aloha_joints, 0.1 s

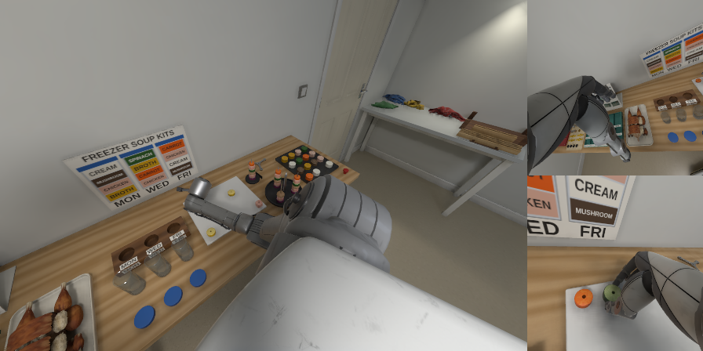R joints 21 17 -6 71 -11 -62 78, 705 -422 30, 25 15 -96, 52 -85 0, 19, tips 15 26 134, 17 75 135, 7 47 70, -11 45 62. L joints 112 67 -61 114 -87 97 -107, 473 119 636, 0 0 -100, -100 0 0, 104, tips 9 10 133, 25 -112 135, 6 -113 135, -11 -113 131. Torso joints 921. Base. Head -59 43. Camera 98 -71 764, 37 -63 -68, -86 -51 0
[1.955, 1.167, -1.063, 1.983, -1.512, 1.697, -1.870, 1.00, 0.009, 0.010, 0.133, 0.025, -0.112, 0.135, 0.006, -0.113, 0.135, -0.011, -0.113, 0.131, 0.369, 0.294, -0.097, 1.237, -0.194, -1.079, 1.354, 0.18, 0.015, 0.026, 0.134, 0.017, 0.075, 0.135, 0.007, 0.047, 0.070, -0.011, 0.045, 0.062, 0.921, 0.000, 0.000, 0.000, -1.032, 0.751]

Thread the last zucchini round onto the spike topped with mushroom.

[1.955, 1.167, -1.062, 1.984, -1.512, 1.697, -1.870, 1.00, 0.009, 0.010, 0.133, 0.025, -0.112, 0.135, 0.006, -0.113, 0.135, -0.011, -0.113, 0.131, 0.364, 0.298, -0.092, 1.265, -0.187, -1.100, 1.343, 0.04, 0.015, 0.037, 0.132, 0.018, 0.065, 0.133, 0.007, 0.047, 0.068, -0.011, 0.045, 0.060, 0.921, 0.000, 0.000, 0.000, -1.032, 0.751]
